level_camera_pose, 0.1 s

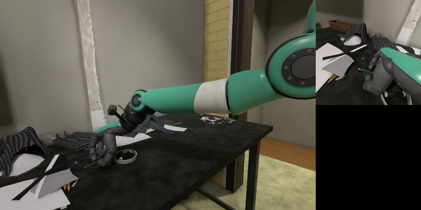R -215 285 490, -28 91 -31, -73 0 68, 10, tips 25 37 132, 26 80 135, 8 54 93. Camera 1036, -1 18 98, 100 4 0
R446571373472591469427500568010t500500500i500500500m500500500

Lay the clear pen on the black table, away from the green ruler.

R446572373472591469427500568007t499504501i500496501m500499500
